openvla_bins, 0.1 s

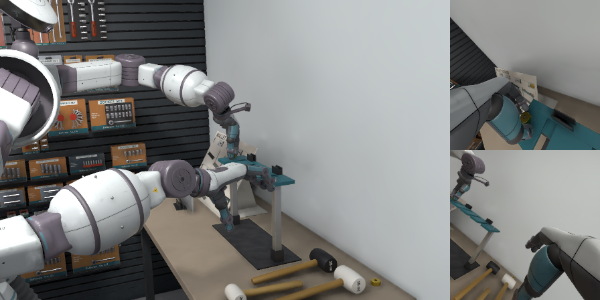R 55 136 1182, 49 71 51, 64 -69 34, 119, tips 21 -14 152, 30 130 154, 6 130 155. L 28 10 1799, 4 98 21, -15 21 -97, 33, tips 21 -31 153, 30 -85 155, 6 -85 155. Base. Camera 693, -4 -98 -22

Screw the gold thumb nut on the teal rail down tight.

128 128 128 128 128 128 255 128 128 128 128 128 128 128 128 128 128 128 128 128 128 128 72 128 128 128 128 128 128 128 128 128 128 128 128
